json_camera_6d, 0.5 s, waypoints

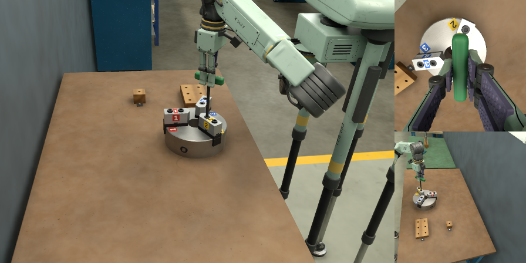R 35 -153 1092, -5 83 55, -46 47 -75, 17. Base. Camera 1544, 5 -83 -55
{"arm": {"position": [0.035, -0.153, 1.092], "rotation": [0.885, 0.294, -0.362, -0.464, 0.472, -0.750], "gripper": 0.017}, "base": [0.000, 0.000, 0.000]}

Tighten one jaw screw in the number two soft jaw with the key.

{"arm": {"position": [0.035, -0.155, 1.091], "rotation": [0.845, -0.255, 0.469, 0.531, 0.496, -0.687], "gripper": 0.000}, "base": [0.000, 0.000, 0.000]}
